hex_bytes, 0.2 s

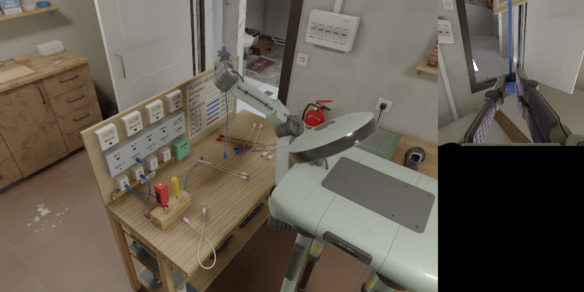R 26 479 1238, -1 1 100, -100 0 -1, 15. Base. Camera 1919, 1 62 79, 100 -1 0

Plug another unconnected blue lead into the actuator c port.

6887987787F9805807FF9800800800
